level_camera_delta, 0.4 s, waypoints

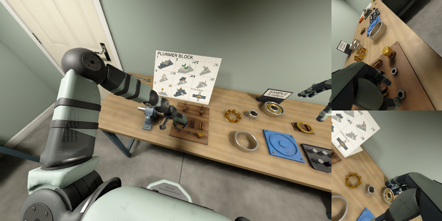R 441 254 220, 0 100 0, 25 0 97, 81, tips 13 -10 103, 18 89 104, 3 90 105, -11 90 102. L 79 550 312, 0 100 -1, -100 0 -2, 17, tips 12 -19 104, 13 -59 105, 5 -37 63, -8 -34 55. Base. Head 14 52. Camera 597, 0 79 62, 100 0 0

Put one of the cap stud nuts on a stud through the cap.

R500500500500500500500 L499526500500506499501t500500500i500500500m500500500r500501500 B500500500
